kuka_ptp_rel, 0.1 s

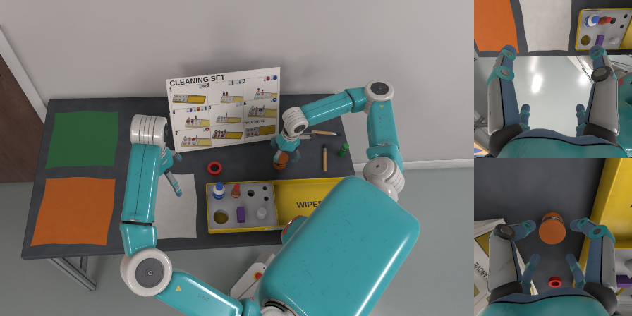R joints 56 73 -61 125 81 -84 -28, 365 -299 892, -1 0 -100, -3 100 0, 71, tips 0 -42 123, 43 0 123, 0 42 123, -42 0 123. L joints 111 48 -70 72 -69 110 -37, 491 174 1222, 0 0 -100, 0 -100 0, 126, tips 0 73 123, 73 0 123, 0 -73 123, -73 0 123. Torso joints 442. Base. Camera 87 436 2167, 27 -41 -87, -75 -66 8

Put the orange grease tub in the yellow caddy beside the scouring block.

R: PTP_REL {A1 -0.35, A2 -0.23, A3 -0.27, A4 -0.14, A5 -0.56, A6 0.30, A7 0.02}
R: GRIP(69.9)
R: SET_thumb({thumb_x 0.0, thumb_y 1.0, thumb_z 0.0})
R: SET_middle({middle_x 0.0, middle_y -1.1, middle_z -0.1})
R: SET_ring({ring_x 1.1, ring_y 0.0, ring_z 0.0})
L: PTP_REL {A1 0.00, A2 0.03, A3 0.01, A4 0.05, A5 0.01, A6 0.00, A7 0.02}
